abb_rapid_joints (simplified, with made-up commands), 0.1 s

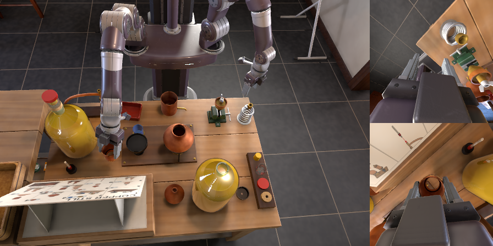R joints 8 36 14 81 -17 29 35, 592 -290 855, 32 -18 -93, -49 -87 0, 58. L joints 35 2 32 116 0 30 0, 296 352 843, 0 -1 -100, 58 -81 0, 60. Torso joints 591. Base. Camera 1039 -84 1813, -50 9 -86, 9 99 6
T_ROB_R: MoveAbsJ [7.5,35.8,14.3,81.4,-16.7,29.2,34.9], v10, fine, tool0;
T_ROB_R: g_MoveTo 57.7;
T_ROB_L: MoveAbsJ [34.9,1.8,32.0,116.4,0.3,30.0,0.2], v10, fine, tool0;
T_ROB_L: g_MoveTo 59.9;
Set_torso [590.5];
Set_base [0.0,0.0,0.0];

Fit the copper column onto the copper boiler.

T_ROB_R: MoveAbsJ [3.3,30.8,13.9,85.1,-13.8,30.3,29.2], v300, fine, tool0;
T_ROB_R: g_MoveTo 47.7;
T_ROB_L: MoveAbsJ [35.0,1.8,32.0,116.5,0.4,30.0,0.1], v10, fine, tool0;
